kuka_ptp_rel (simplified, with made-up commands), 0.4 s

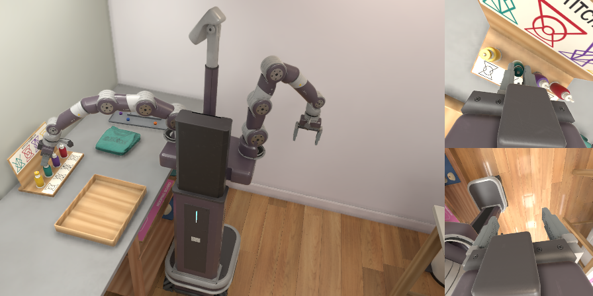R joints 65 0 1 131 0 48 -65, 168 -426 280, 0 0 -100, 0 -100 0, 94. L joints 113 61 12 50 0 34 0, -191 772 109, -15 36 -92, 92 39 0, 21. Torso joints 697. Base. Camera -1284 -294 1316, 76 14 -63, 24 -97 7

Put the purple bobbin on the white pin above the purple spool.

R: PTP_REL {A1 0.00, A2 0.10, A3 0.03, A4 -0.06, A5 0.00, A6 -0.04, A7 0.00}
L: PTP_REL {A1 -0.15, A2 -2.15, A3 0.51, A4 1.65, A5 0.29, A6 0.06, A7 -0.56}
L: GRIP(32.8)
